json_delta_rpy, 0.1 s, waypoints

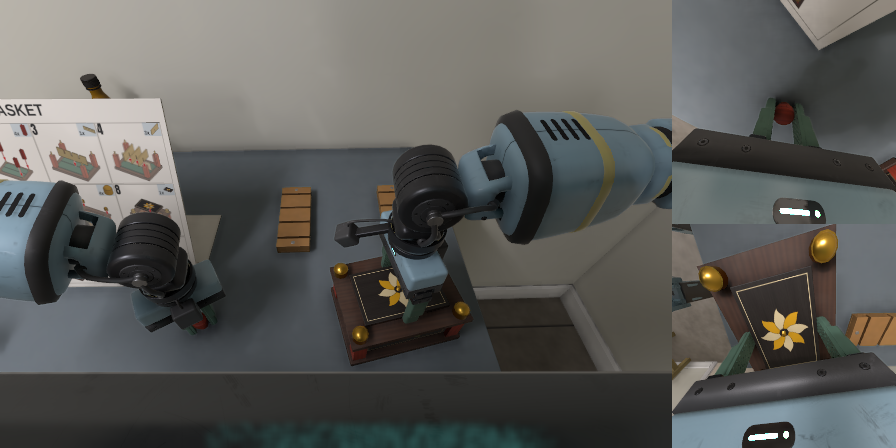R 343 -98 93, 0 0 -100, 97 24 0, 87. L 322 228 12, 0 0 -100, 52 -86 0, 24. Base. Head 0 50. Camera 93 0 541, 64 0 -76, 0 -100 0

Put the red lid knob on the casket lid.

{"right": {"position": {"x": -0.1, "y": 0.1, "z": -2.0}, "rotation": {"roll": 0.0, "pitch": 0.2, "yaw": 0.0}, "grip": 0.70}, "left": {"position": {"x": -0.8, "y": 1.9, "z": -1.7}, "rotation": {"roll": 0.5, "pitch": 0.2, "yaw": 0.6}, "grip": 0.00}, "base": {"forward": -0.1, "left": 0.2, "turn_left": 0.0}, "head": {"pan": 0.2, "tilt": -0.1}}
